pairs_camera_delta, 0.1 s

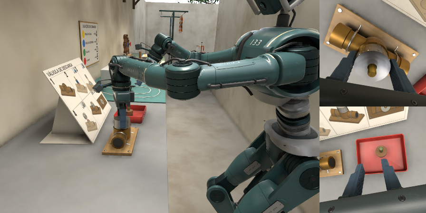R -92 -112 1076, -52 82 24, -5 -30 95, 33. L -141 55 869, -4 95 30, -28 -30 91, 61. Base. Camera 1203, 3 -95 -31

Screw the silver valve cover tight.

R: position x=+0 y=+0 z=+0 | L: position x=+0 y=+0 z=+0 rotation rx=-0.1 ry=-0.3 rz=-0.1 grip=+23
